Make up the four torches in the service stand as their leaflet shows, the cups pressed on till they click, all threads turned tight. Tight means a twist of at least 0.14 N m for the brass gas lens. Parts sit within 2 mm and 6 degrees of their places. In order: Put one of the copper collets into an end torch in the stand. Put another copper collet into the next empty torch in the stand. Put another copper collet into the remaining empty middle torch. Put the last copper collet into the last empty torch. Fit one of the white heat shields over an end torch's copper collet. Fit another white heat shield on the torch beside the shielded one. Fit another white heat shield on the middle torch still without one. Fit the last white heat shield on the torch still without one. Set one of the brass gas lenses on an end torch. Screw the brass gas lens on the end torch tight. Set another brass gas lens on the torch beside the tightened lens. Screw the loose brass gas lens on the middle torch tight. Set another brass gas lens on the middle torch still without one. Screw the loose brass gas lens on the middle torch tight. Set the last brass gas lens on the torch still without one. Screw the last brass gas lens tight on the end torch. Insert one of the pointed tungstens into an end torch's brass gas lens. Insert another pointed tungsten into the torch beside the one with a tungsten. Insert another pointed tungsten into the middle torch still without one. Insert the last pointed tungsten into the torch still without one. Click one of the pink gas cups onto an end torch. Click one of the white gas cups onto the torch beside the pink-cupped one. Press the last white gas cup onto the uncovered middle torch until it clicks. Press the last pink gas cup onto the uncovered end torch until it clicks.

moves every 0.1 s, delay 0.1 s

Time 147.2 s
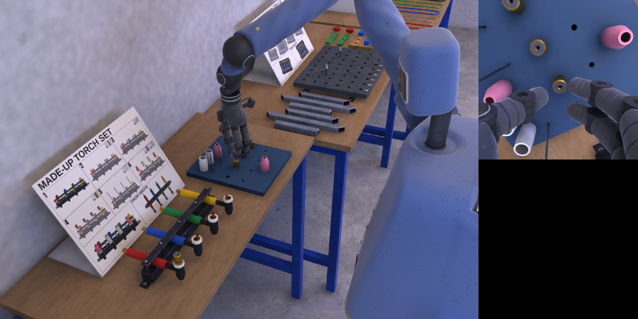C535 R484729593500600500553500415022t500477677i515521678m485521678e580606635

R500513499
R500519499
R500520499
R500516498
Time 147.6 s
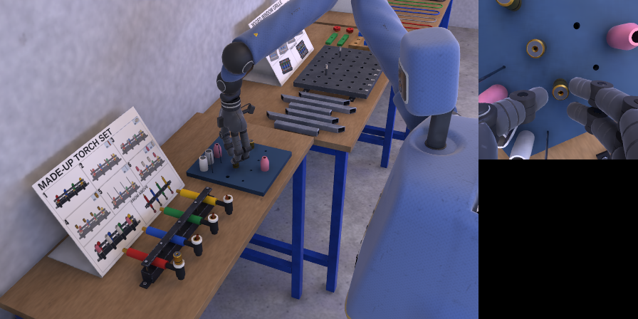C535 R484735594500600500553500415022t500477677i515521678m485521678e578609636

R500511498
hold
R501501499
hold
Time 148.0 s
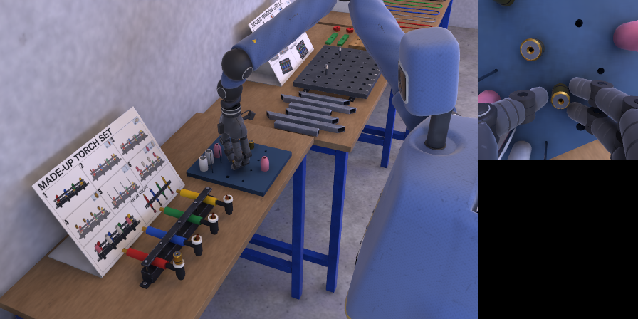C535 R484740593500600500553500415022t500477677i515521678m485521678e576612638

Rt500506500i500495500m500496500
hold
Rt500506500i500495500
Rt500506500i500495500m500496500
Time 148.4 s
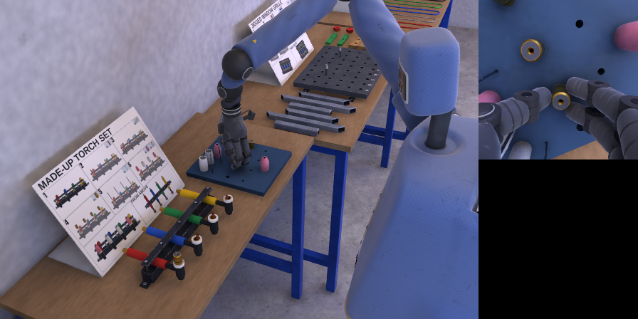C535 R484740593500600500553500415014t500482677i515517678m485518678e576613638

Rt500501500i500499500m500496501
Rm500496500
Rt500503499i500498499m500500499
Rt500508497i500494498m500498498
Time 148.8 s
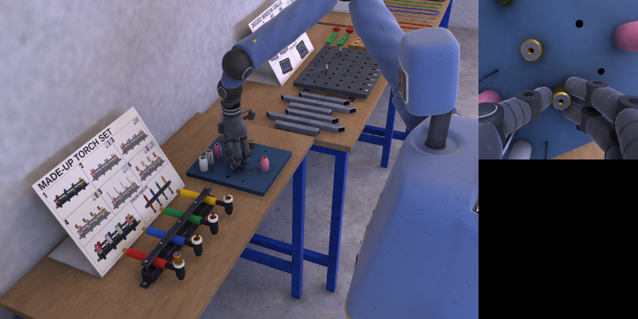C535 R484740593500600500553500415011t500482677i515517679m485515678e576612638

Rt500512496i500492498m500496498
Rt500510496i500492497m500494498
Ri500492497
Ri500491497
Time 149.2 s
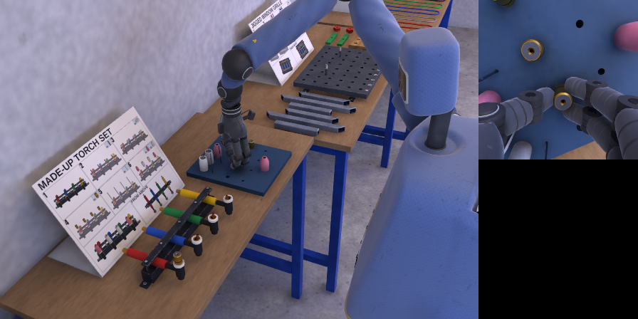C535 R484740594500600500553500415009t500485677i515516679m485516678e576613638

Rm500494498
Rt500509496
hold
R500495498t500510496m500493498
R500490498i500490496e502495498
R500482497500498500500e504490495
